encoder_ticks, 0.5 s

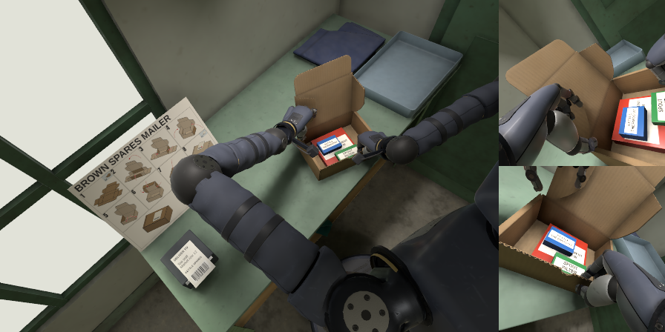R joints 65 41 -98 129 22 -92 107, 427 -123 848, 5 3 -100, 97 -23 4, 0, tips 14 44 122, 16 54 126, 6 45 63, -10 43 56, -22 42 51. L joints 103 26 -134 98 121 12 -19, 571 -10 928, 22 -37 -90, -48 77 -43, 41, tips 15 -8 124, 16 -85 126, 6 -44 74, -10 -40 66, -22 -39 59. Torso joints 694. Camera 70 321 1712, 51 -11 -86, -43 -89 -14
2791,2515,928,3520,2293,996,3264,0,14,44,122,16,54,126,6,45,63,-10,43,56,-22,42,51,3223,2346,522,3159,3430,2182,1831,41,15,-8,124,16,-85,126,6,-44,74,-10,-40,66,-22,-39,59,694

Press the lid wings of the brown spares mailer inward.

2779,2517,917,3499,2293,1018,3260,0,21,80,98,26,10,95,6,45,63,-10,43,56,-22,41,51,3315,2410,429,3302,3515,2210,1738,43,15,-8,124,14,-89,125,6,-44,74,-10,-41,67,-22,-39,59,693
